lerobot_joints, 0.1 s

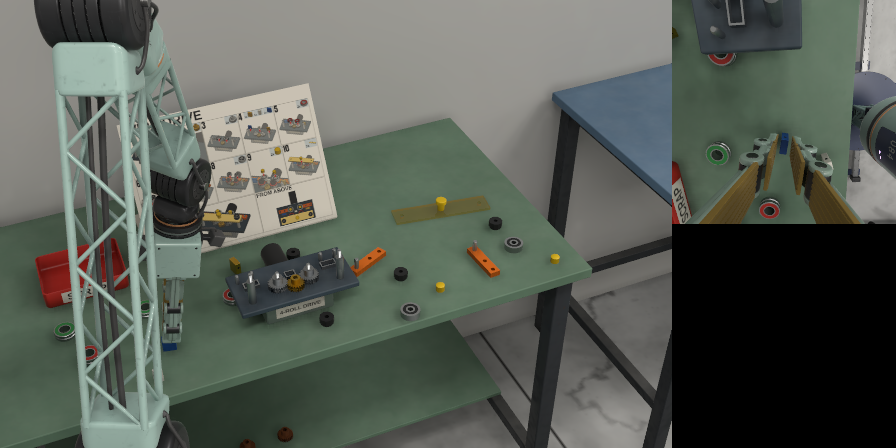R joints 25 17 141 22 27 56, 449 -134 57, 3 17 -98, -98 18 0, 22. Torso joints 9. Base. Camera -893 1 1298, 75 -26 -61, -36 -93 -4
{"j1.pos": 25.1, "j2.pos": 16.7, "j3.pos": 140.7, "j4.pos": 21.6, "j5.pos": 26.9, "j6.pos": 55.6, "grip.pos": 12, "t1.pos": 9.4, "forward.pos": 0.0, "left.pos": 0.0, "turn_left.pos": 0.0}

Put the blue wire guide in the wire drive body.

{"j1.pos": 25.1, "j2.pos": 17.7, "j3.pos": 141.3, "j4.pos": 22.9, "j5.pos": 25.3, "j6.pos": 54.2, "grip.pos": 12, "t1.pos": 9.4, "forward.pos": 0.0, "left.pos": -0.2, "turn_left.pos": 0.0}
